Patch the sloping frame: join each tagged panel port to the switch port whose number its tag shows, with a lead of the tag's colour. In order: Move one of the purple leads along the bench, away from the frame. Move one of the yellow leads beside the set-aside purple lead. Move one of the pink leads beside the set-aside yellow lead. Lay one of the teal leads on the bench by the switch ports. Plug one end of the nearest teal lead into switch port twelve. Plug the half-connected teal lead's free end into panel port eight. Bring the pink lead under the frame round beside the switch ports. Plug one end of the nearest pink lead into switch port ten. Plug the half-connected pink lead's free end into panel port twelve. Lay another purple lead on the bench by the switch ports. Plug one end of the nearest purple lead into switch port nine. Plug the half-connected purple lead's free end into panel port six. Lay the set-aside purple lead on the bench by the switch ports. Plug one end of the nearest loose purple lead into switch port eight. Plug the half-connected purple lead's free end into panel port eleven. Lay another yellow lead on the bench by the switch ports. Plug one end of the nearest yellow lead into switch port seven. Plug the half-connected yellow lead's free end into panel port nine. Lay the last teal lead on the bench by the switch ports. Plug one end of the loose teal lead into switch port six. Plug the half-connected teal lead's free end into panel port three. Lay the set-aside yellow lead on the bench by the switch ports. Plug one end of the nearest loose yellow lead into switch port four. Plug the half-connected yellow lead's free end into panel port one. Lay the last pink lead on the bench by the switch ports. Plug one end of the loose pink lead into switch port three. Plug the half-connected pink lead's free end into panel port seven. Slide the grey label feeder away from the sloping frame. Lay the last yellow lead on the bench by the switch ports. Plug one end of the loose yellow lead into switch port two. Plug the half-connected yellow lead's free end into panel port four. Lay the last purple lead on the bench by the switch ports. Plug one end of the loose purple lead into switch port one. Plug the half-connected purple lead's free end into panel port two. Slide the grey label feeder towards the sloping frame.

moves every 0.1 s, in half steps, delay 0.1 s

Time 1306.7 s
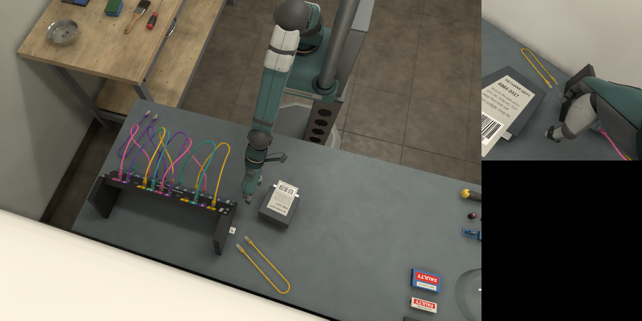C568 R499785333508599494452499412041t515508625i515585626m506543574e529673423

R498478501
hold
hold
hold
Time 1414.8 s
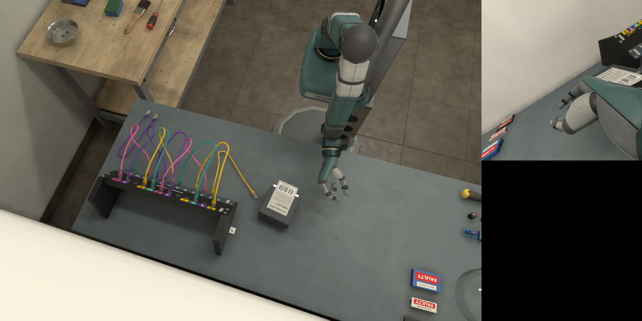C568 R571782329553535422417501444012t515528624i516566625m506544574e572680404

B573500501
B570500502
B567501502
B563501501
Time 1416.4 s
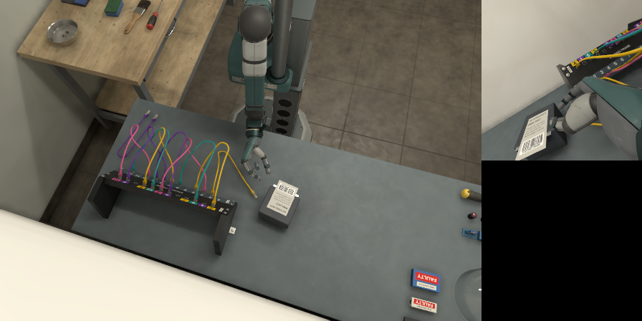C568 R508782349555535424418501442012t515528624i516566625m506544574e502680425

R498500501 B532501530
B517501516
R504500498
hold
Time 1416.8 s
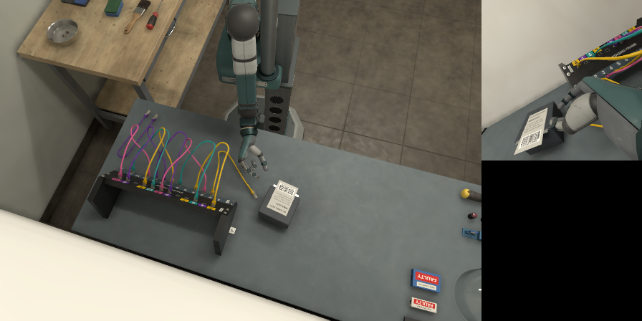C568 R506782351561535429424502436012t515528624i516566625m506544574e495680426

hold
hold
hold
hold
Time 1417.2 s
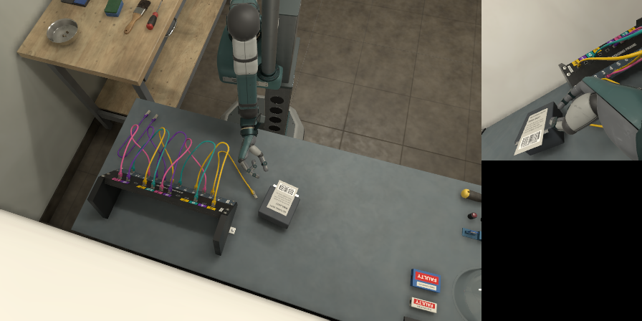C568 R506782351560535428423501436012t515528624i516566625m506544574e495680426

R489510501500502500500 B500500500
R478522501500504500500
R470534501500506500500
R467540500500506500500
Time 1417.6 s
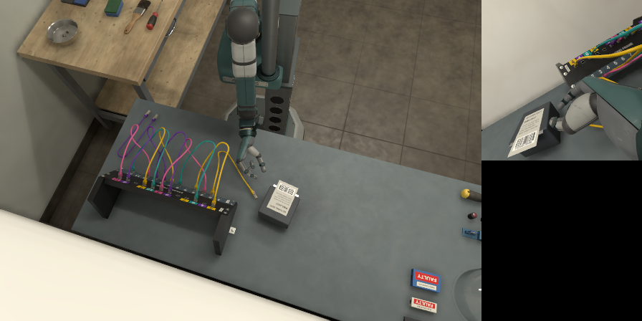C568 R503785351559535427422501437012t515528624i516566625m506544574e494682425

R471546498500506500500
R479548497500504500500
R484544494
R490540494500502500500
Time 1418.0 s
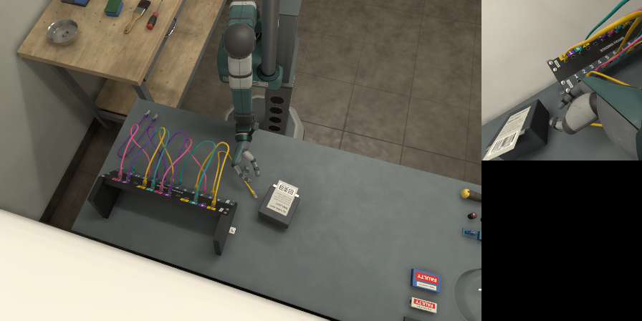C568 R498795350556535425420501440012t515528624i516566625m506544574e492690419

R495540494
R497540493
R497536495
R497528495
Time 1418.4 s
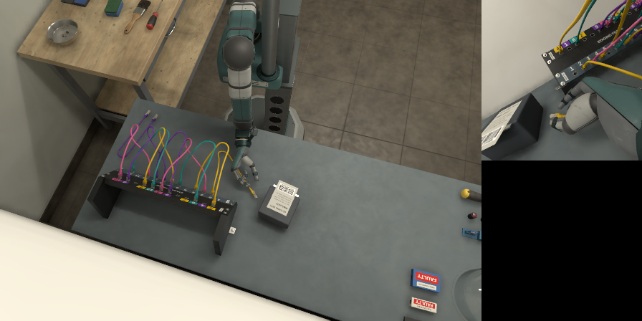C568 R497803349556535425419501441012t515528624i516566625m506544574e491699415

R499516498
hold
R498500501
R498500501
hold
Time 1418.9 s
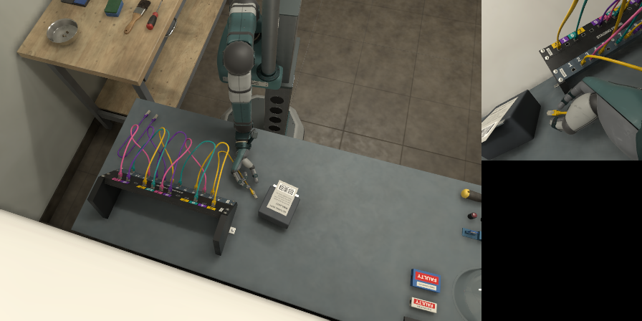C568 R497806348556535425419501441012t515528624i516566625m506544574e490702413

hold
R501502484
R503506468
R503512463
R501516473
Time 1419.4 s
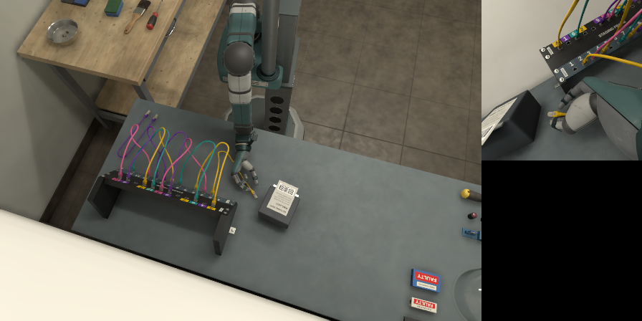C568 R497807345556535425419501441012t515528624i516566625m506544574e491703413

R499516485
R498516496
R500510500
hold
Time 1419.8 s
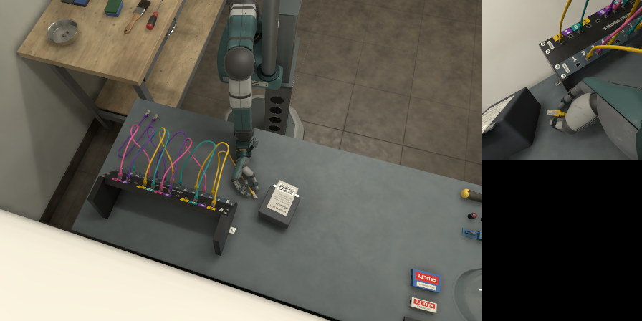C568 R497810341556535425419502441012t515528624i516566625m506543574e491707411

hold
hold
hold
hold
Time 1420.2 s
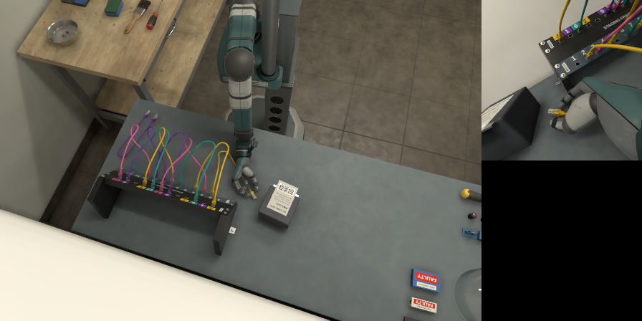C568 R497810341556535425420501441012t515528624i516566625m506543574e491707411

R500504500m500500501
hold
R501506502m500501501
hold
R501504502
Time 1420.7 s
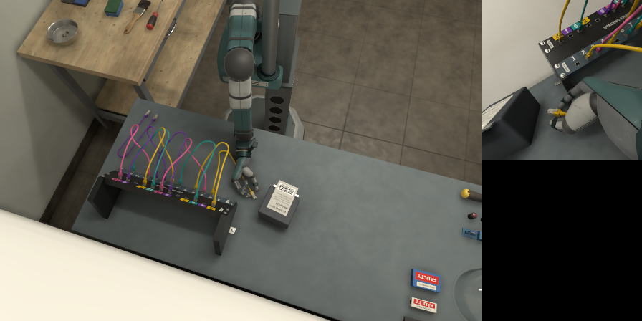C568 R497810341556535425419501441012t516528624i516566625m506543574e491707411

hold
Ri499500500
Rm500501502
Rt500504500i500496500m500500501
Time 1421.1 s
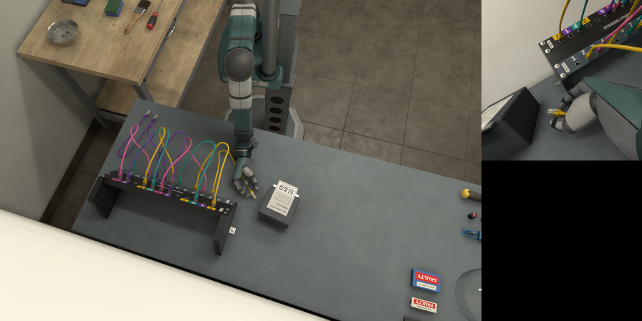C568 R497810341556535425419501441012t516528624i515566625m506543574e491707411

hold
Ri500495500
Rt499504500i500495500
Ri500495500
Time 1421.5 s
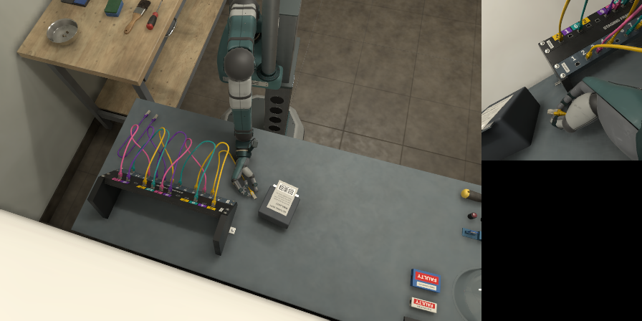C568 R497810341556535425419501441006t516531624i515562626m506543574e491707411

Rt500504500i501494500
Rt500504500i500500499
Rt500501500i501497499
Rt500507498i501491497m500500499
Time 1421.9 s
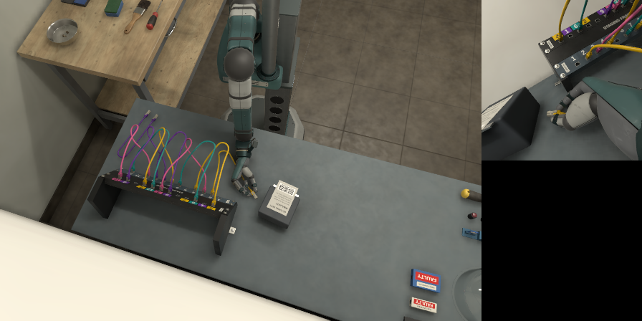C568 R497810341556535425419501441002t516534625i516559626m506543574e491707411

Rt500512496i502485496m500500497
Rt501516495i503482494
Rm500500497
Rm500500497
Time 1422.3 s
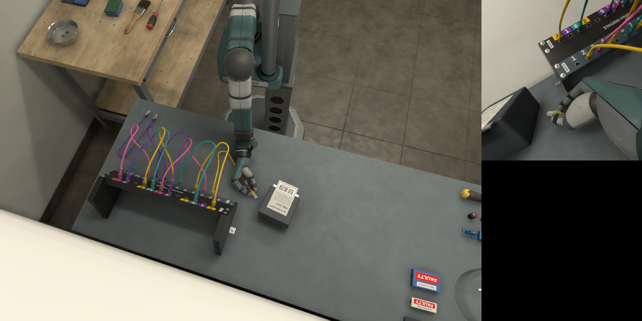C568 R497810341556535425419501441001t516534624i516557626m506543573e491707411

R501504502m500500497
Rt501516494m500500497
hold
hold
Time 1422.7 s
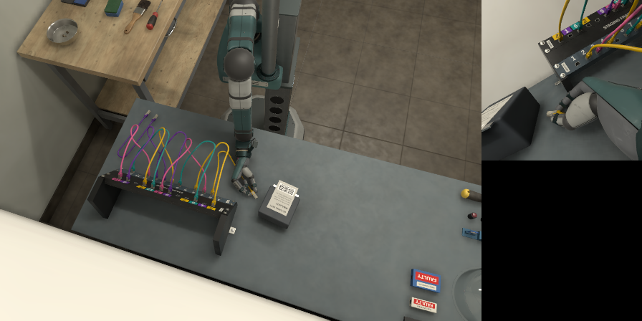C568 R497810341556535425419501441001t516534625i517557626m506544571e491708411

Ri502483494m500500497
hold
hold
Rm500500497
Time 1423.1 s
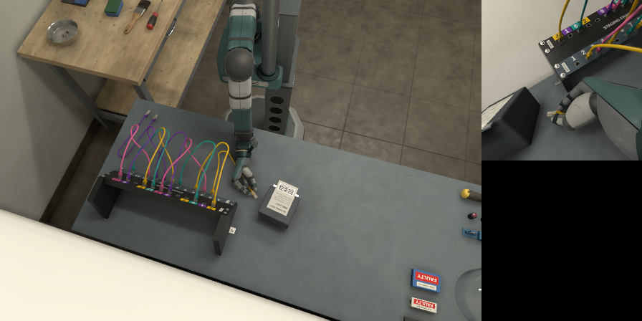C568 R497810341556535425419501441001t516534624i516556626m506544568e491708411

hold
R498496505
R495488509t501517494m500500497
R493472508503502501500t500515495i502486494
R489458505t500510497i502490496m500500497
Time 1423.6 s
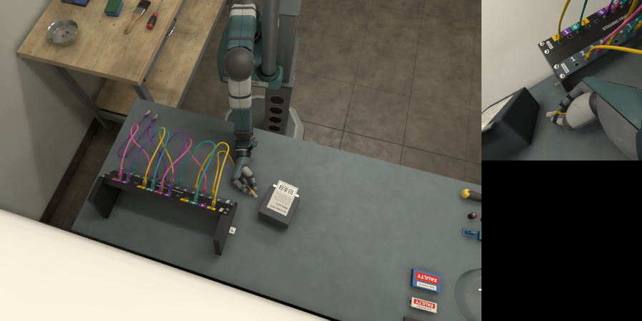C568 R496810342556535425419501441001t516534624i516556626m506545566e490706412

R486442502506502504500t500508498i501492497
R483430497507502506500m500500499
R483418492508500507500
R487416491507500506500t501509498
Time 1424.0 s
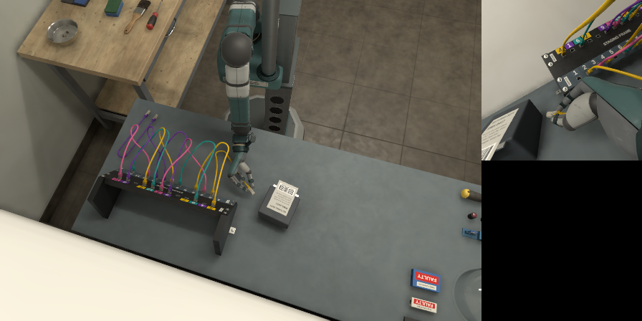C568 R494800342554538425419502442002t515534624i516557626m506545563e489694417

R491416491506500504500
R495422489505500502500
R498438490504500503500
R499456494
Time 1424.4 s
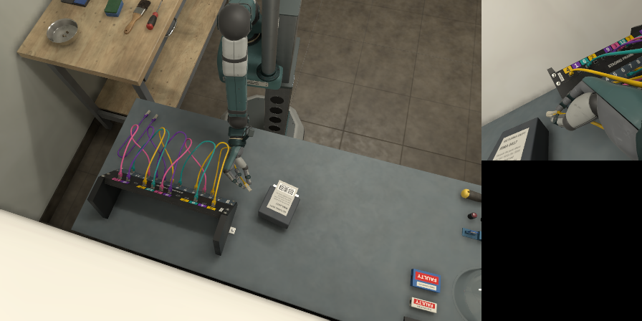C568 R491782340552544427418502442002t515534625i516557626m506545563e489679428

R499476498
R500492500
R500500500500500500500
hold
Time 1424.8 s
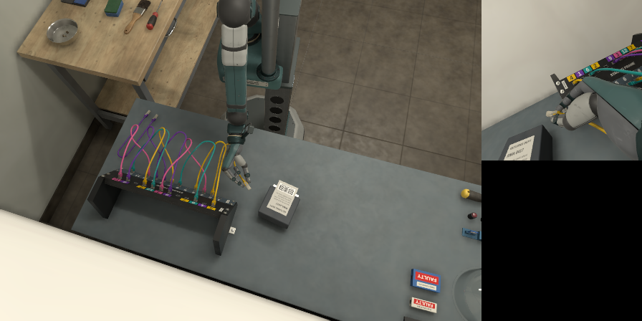C568 R491776339552545428418502442002t515534625i516557626m506545563e489674432

hold
B498500498
B488500487
B473501472
B462501461
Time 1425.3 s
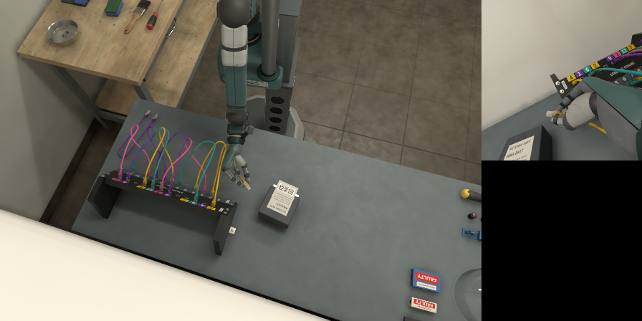C568 R490776339552545427418502443002t515534625i516557626m506545563e490675431

B463501463
R498500501 B476501475
B488500490
R496500502 B488500501
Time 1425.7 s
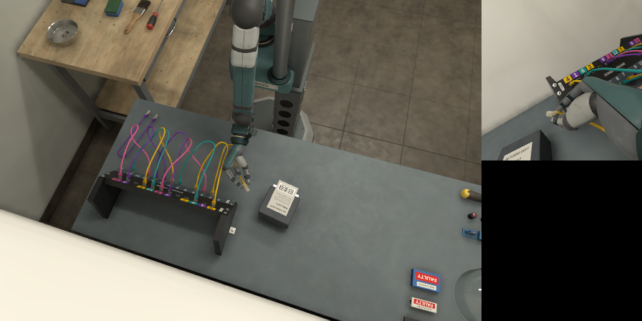C568 R490776338544545423413501451002t515534625i516557626m506545563e498675430

B475500502
B459500501
B447500501
B440500501
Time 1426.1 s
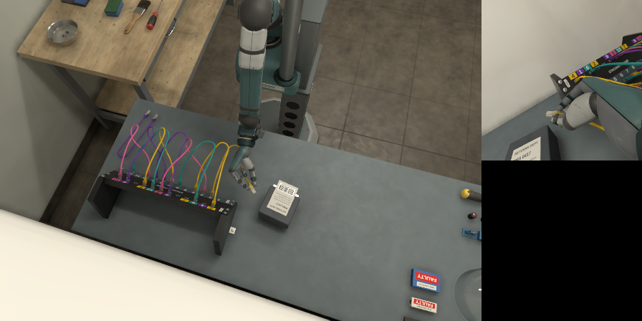C568 R496776336544545422413502451002t515534625i516557626m506545563e507675427

B437500501
B438500501
B442500501
B450500501
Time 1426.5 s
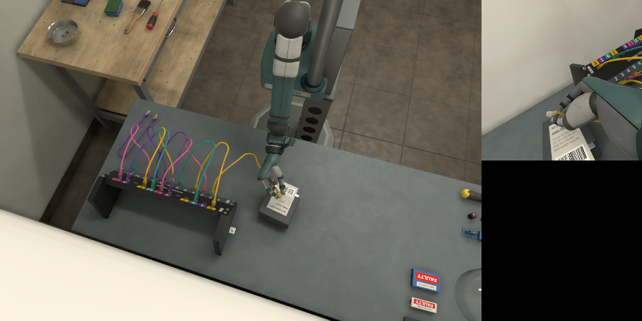C568 R524776328544545423413502451002t515534625i516557626m506545563e531675420

R498498501 B461500500
B475500500
B489500500
hold
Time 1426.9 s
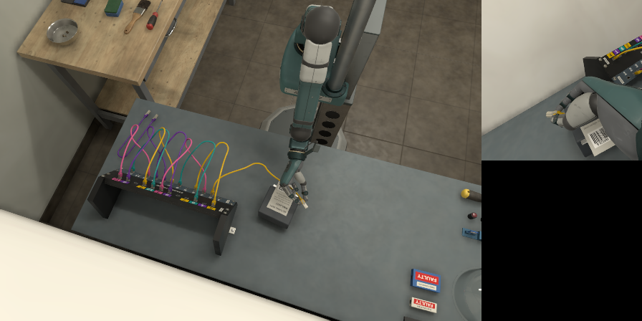C568 R540776322544545423413501451002t515534625i516557626m506545563e548675415

hold
hold
hold
hold
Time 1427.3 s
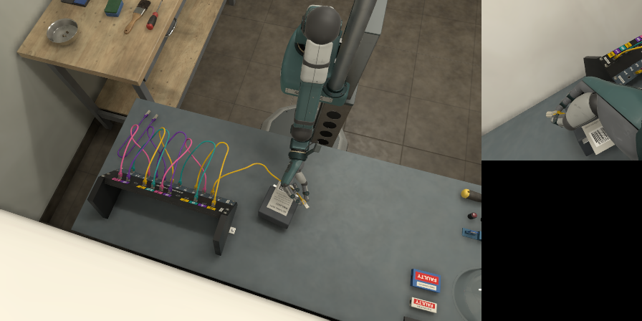C568 R540776322544545423413502451002t515534625i516557626m506545563e548675414

hold
R486498507500504500500
R468498513500506500500
R446496521500510500500
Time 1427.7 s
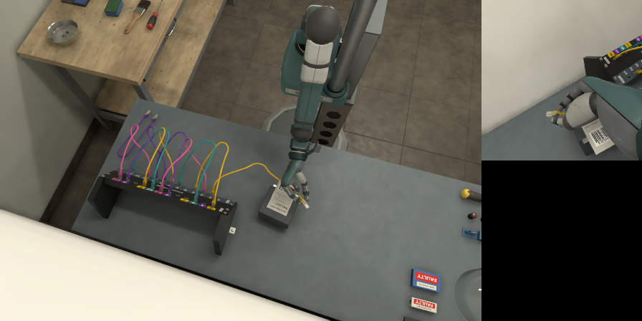C568 R540776323544545422413502452002t515534625i516557626m506545563e548674415

R430496526500514500500
R420496531500516500500
R413496532500518500500
R412496533500518500500
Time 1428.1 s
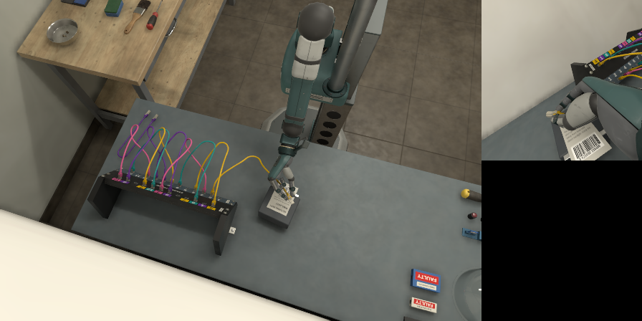C568 R526775327536545418408502460002t515534625i516557626m506545563e543673417

R410496534500518500500
R411496535500518500500
R411496535500518500500
R415496531500518500500
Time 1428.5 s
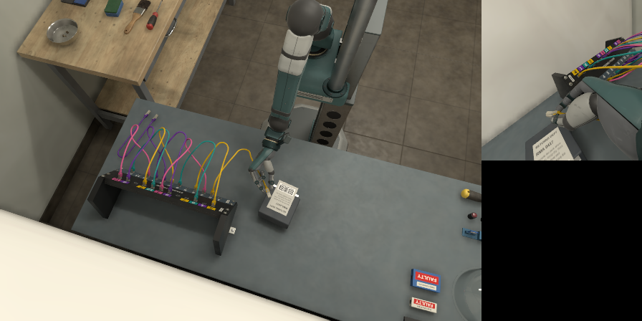C568 R508774334526545414404502472002t515534625i516557626m506545563e536672421

R422496528500516500500
R440496524501512502500
R458498518501508502500
R478498510
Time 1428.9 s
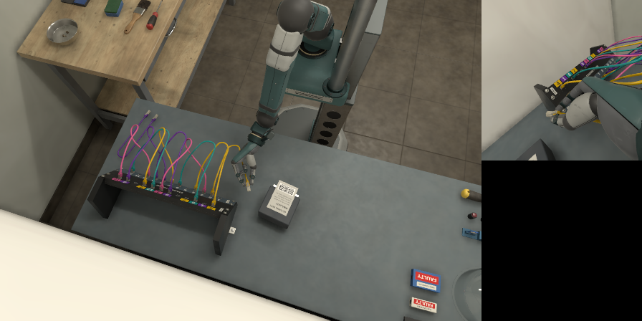C568 R492774339516545412402502483002t515534625i516557626m506545563e530672424

R491500504
hold
hold
hold
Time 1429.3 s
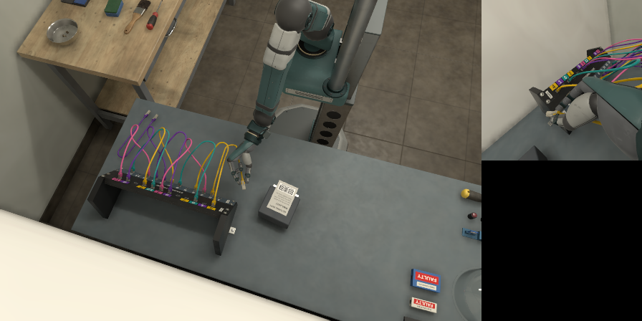C568 R489773340514545412401501485002t515534625i516557626m506545563e529672424

B493500500
B480500500
R504498498500500500500 B465500500
B452500500
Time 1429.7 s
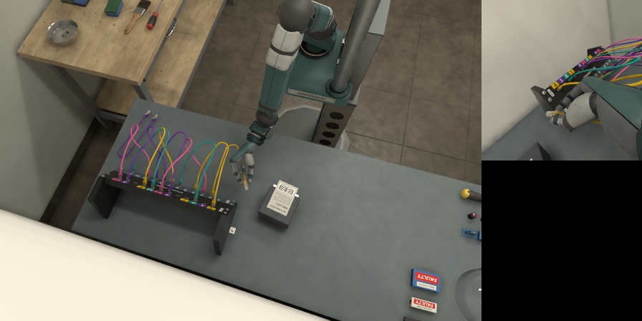C568 R493774339514545412401501485002t515534625i516557626m506545563e532672423

B443500500
B438500499
R501500502 B437500499
B440500499
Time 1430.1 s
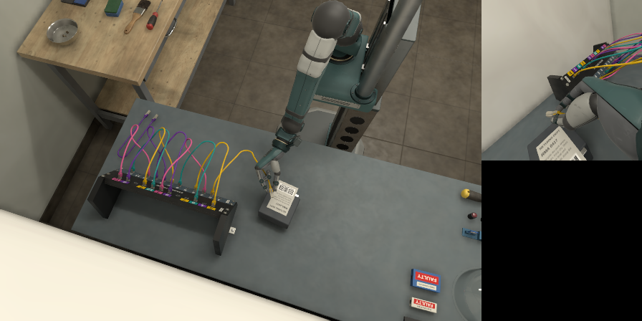C568 R517773332514545412401501485002t515534625i516557626m506545563e554672417

B446500499
B456500499
B469500500
B483500500
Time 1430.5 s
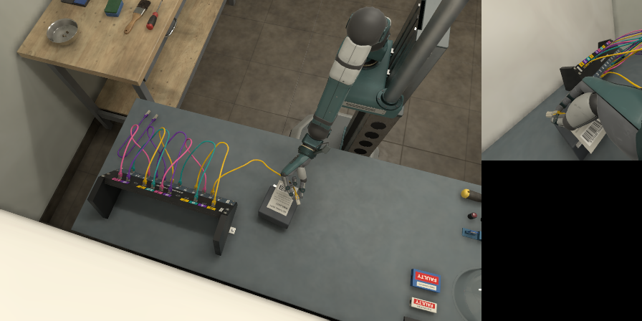C568 R535773326514545412401501485002t515534625i516557626m506545563e575672410

hold
hold
hold
hold
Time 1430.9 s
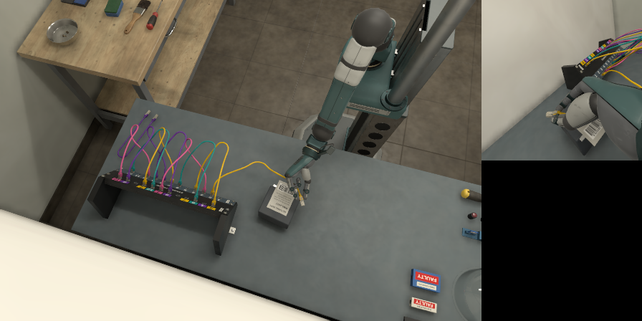C568 R538773325514545412401501485002t515534625i516557626m506545563e579672409

hold
hold
R496498502
R488494508500504500500
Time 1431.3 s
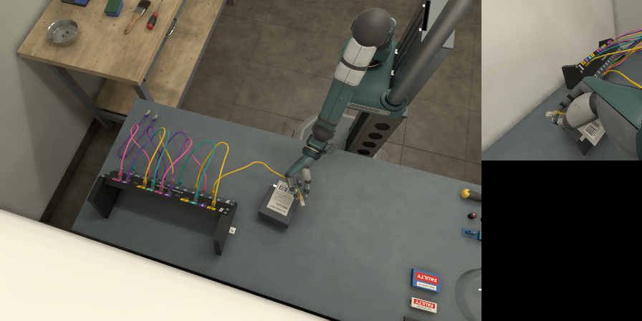C568 R539773325514545412401501485002t515534625i516557626m506545563e579672409

R472488515500506500500
R453480527497510499500
R438472533497514499500t502510497i501493498m500500501
R425466542497518499500
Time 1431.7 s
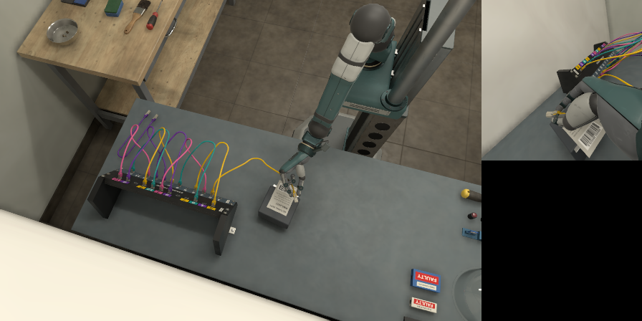C568 R533771328510545411401501489002t515534625i516557626m506545563e578671411

R418464545498518501500
R414464547496518502500
R413464545496520502500i502490497
R410466544496520500500m500500499
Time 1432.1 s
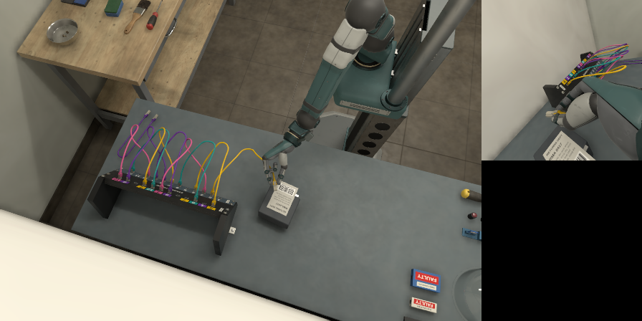C568 R517764336499543410400501501001t515535624i516558626m506545564e575668418

R410468544497518499500
R409474541498518501500
R408478535498516501500
R406484531498516501500
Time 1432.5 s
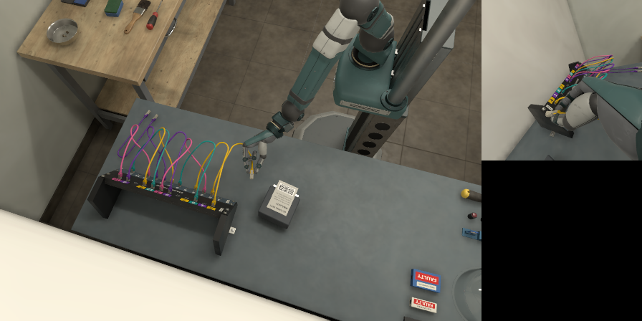C568 R496757345486541410401502516001t515535624i516558626m506545563e571667423

R407490528498514501500
R406492526496514502500t501510497i501488496
R407494524498514501500t502512496i502487495
R408494515502510499500t502514496i502485495
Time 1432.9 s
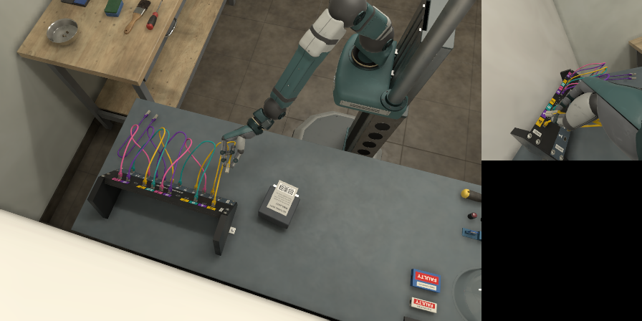C568 R476754349477539411403502525001t515535624i516558626m506545563e565670425

R409496503507508497500t502515495i503484494
R417500484514502491500t502517494i503483493
R427504466521498488500
R435506456525494484500
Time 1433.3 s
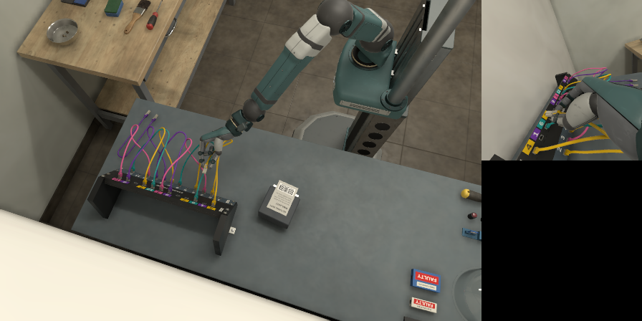C568 R461754349475544414404503529001t516535624i517557626m506545563e557676424

R438506452527492483500i501484494
R441508450527490483500
R447512452525490484500
R457524465521492488500
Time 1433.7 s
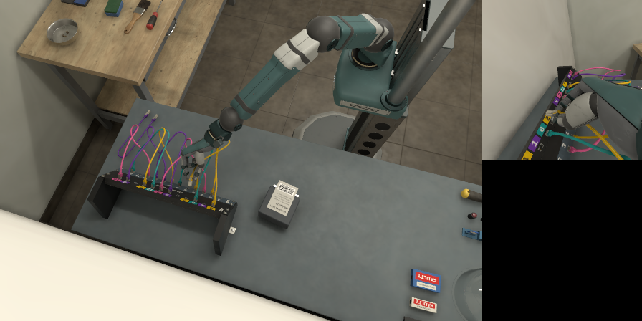C568 R447757337488564424404510525001t516535624i516557626m506545563e550687419

R470536479515494491500
R486540493
R496538502t501514496i502485495
R502536508t501512496i502486495
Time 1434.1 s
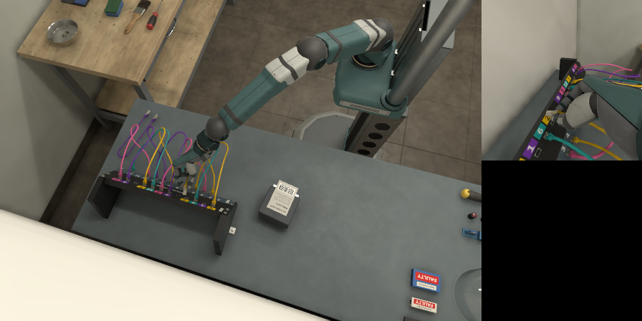C568 R442764334494571430404514522001t516536624i516558626m506545563e544702414

R502536510t501507498i502491497
R502534508
R503530507
R503518505500500500500i501491497
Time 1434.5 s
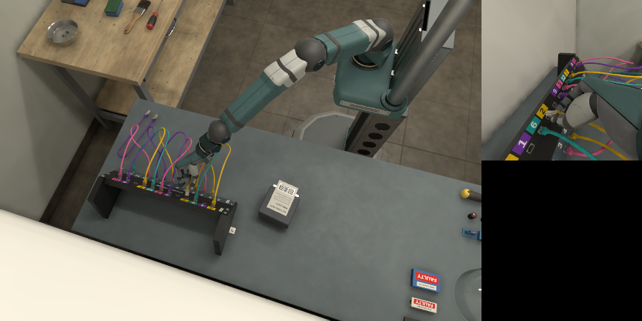C568 R442771335494571430404514522002t516534624i516557626m506545563e543703414

hold
hold
hold
R501506502500498504500
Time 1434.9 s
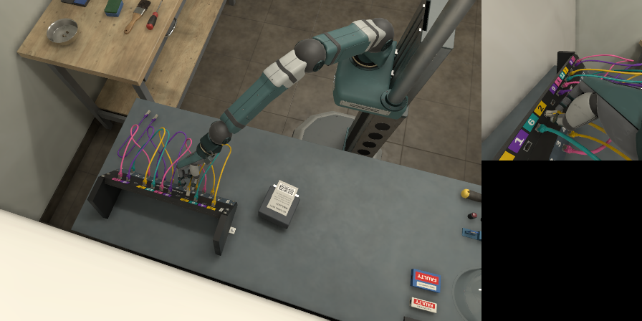C568 R442774336494571430404514523002t516534624i516557626m506545563e543704414

R501512502502496508500
R498514501502496508500
R495510498
R497506499
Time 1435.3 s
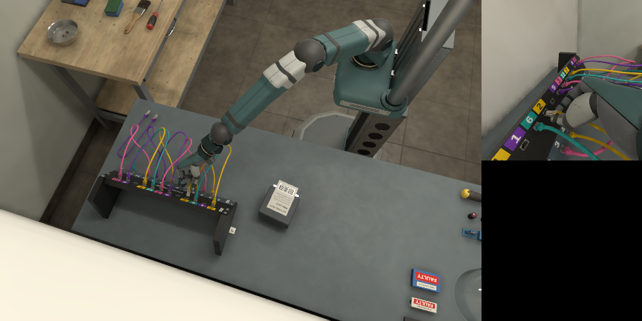C568 R442776336492571430403509520002t516534625i516557626m506545563e543704414

Rt499509497m500500501
hold
R500500500
hold
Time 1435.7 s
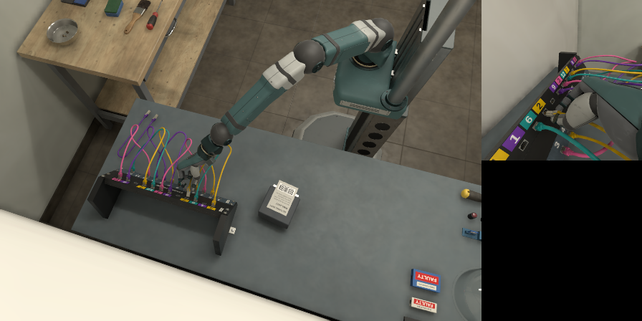C568 R442777336492571430403509520002t515534624i516557626m506545564e543705414

hold
R499496498499500503500
R498494496499498503500
R498496496
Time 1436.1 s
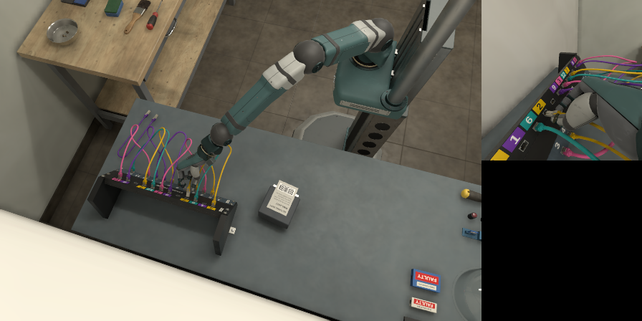C568 R442776335492571430402509520002t515534624i516557626m506545564e543705414

R499500498
hold
hold
R500500500
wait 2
